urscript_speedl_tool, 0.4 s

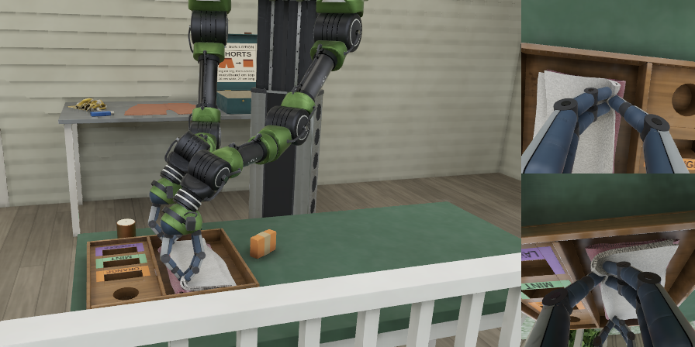R -215 521 1169, 10 95 -29, 95 0 32, 0, tips 0 -13 145, 12 1 145, -12 2 146. L -150 521 980, 10 95 -30, -95 0 -33, 0, tips 0 9 145, 12 -4 146, -12 -3 146. Base. Camera 575, 1 28 96, 100 -3 0

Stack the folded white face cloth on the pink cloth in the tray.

speedl(in_tool([-0.004, -0.015, -0.012, 0.00, 0.00, 0.00]), a=5) # right
rq_move(202) # right
set_thumb([0.000, -0.069, 0.025]) # right
set_index([0.000, 0.078, 0.017]) # right
set_middle([0.000, 0.082, 0.018]) # right
speedl(in_tool([0.004, 0.014, -0.012, 0.00, 0.00, 0.00]), a=5) # left
rq_move(201) # left
set_thumb([0.000, 0.081, 0.024]) # left
set_index([0.000, -0.077, 0.018]) # left
set_middle([0.000, -0.079, 0.018]) # left
set_base([0.000, 0.000, 0.000])
